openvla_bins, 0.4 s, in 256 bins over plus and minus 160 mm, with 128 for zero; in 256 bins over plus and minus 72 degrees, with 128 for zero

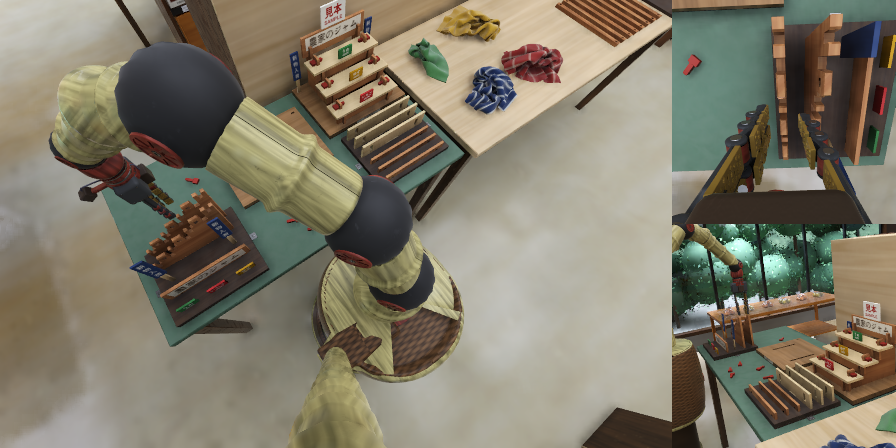R -474 -45 775, 0 36 93, 57 77 -29, 35. Base. Camera 907, 1 -36 -93

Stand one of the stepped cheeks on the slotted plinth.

130 129 135 128 128 129 67 128 128 128
